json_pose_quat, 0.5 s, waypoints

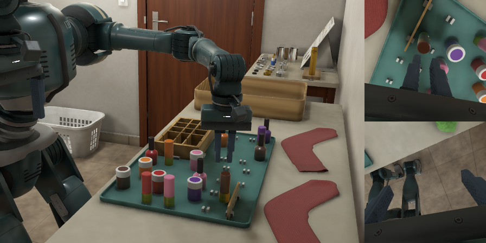R 310 -301 270, 0 0 -100, 0 -100 0, 110. L 562 66 114, 0 0 -100, -90 -44 0, 16. Base. Camera 886 -786 520, -43 84 -33, 89 46 2
{"right": {"position": [0.310, -0.301, 0.270], "rotation": [0.000, 1.000, 0.000, 0.000], "gripper": 0.110}, "left": {"position": [0.562, 0.066, 0.114], "rotation": [0.001, 0.849, -0.528, 0.000], "gripper": 0.016}, "base": [0.000, 0.000, 0.000]}

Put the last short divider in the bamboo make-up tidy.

{"left": {"position": [0.605, 0.010, 0.076], "rotation": [-0.001, 0.764, -0.645, -0.002]}}
